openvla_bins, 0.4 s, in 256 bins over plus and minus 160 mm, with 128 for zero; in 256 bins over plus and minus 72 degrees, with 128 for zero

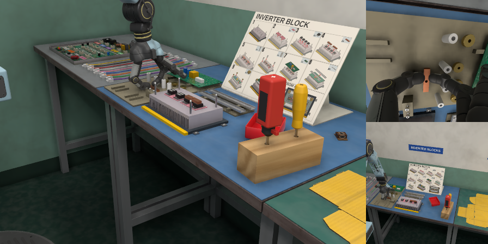R -115 -130 1440, 12 88 46, 83 -34 44, 7, tips 0 -17 158, 30 124 158, 0 13 160, -30 124 158. Base. Camera 457, 0 -92 -40

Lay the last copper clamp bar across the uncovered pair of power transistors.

128 122 125 128 128 128 0 128 130 127 128 121 134 128 126 128 128 123 132 128 128 128
